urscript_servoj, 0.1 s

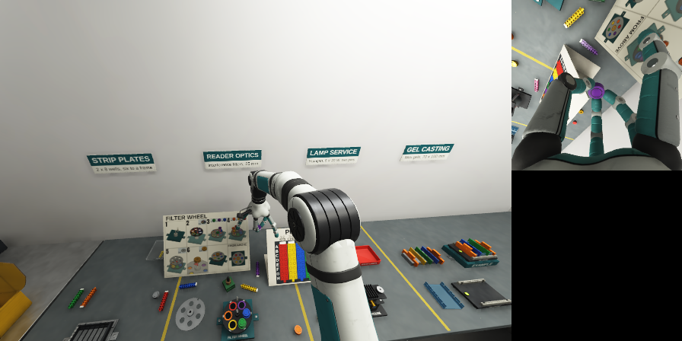R joints -10 29 85 0 66 30, 645 107 1110, 0 0 -100, 94 -34 0, 21, tips 0 -18 146, 89 -29 145, 11 15 146, -11 15 146, -89 -29 145. Torso joints 738. Base. Head -6 27. Camera 34 179 1714, 89 -9 -45, -10 -100 0
servoj([-0.1785, 0.5143, 1.4780, 0.0011, 1.1473, 0.5294])
rq_move(221)
set_thumb([0.000, -0.018, 0.146])
set_index([0.089, -0.029, 0.145])
set_middle([0.011, 0.015, 0.146])
set_ring([-0.011, 0.015, 0.146])
set_little([-0.089, -0.029, 0.145])
set_torso([0.738])
set_base([0.000, 0.000, 0.0000])
set_head([-0.0969, 0.4689])

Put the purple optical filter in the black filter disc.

servoj([-0.2425, 0.4498, 1.6319, 0.0002, 1.0590, 0.7421])
rq_move(245)
set_thumb([0.000, -0.002, 0.137])
set_middle([0.003, 0.003, 0.138])
set_ring([-0.002, 0.002, 0.137])
set_little([-0.090, -0.029, 0.144])
